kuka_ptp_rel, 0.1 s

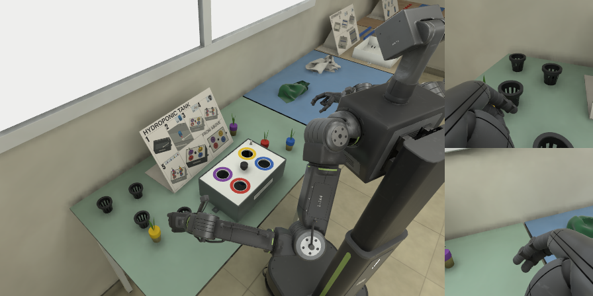R joints 32 72 -56 133 30 -31 103, 443 -139 203, 11 76 -65, 99 -14 0, 54, tips 12 6 105, 20 72 105, 5 72 105, -8 34 56, -18 33 50. L joints -34 20 68 99 69 -56 17, 225 623 103, 58 -27 -77, -43 -90 0, 53, tips 12 6 105, 12 -84 105, 5 -36 62, -9 -34 55, -18 -33 50. Torso joints 829. Base. Camera -344 741 947, 66 -32 -68, -44 -90 0

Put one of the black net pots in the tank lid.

L: PTP_REL {A1 0.76, A2 -0.25, A3 -1.05, A4 -0.46, A5 -0.79, A6 0.78, A7 -0.15}
L: GRIP(53.0)
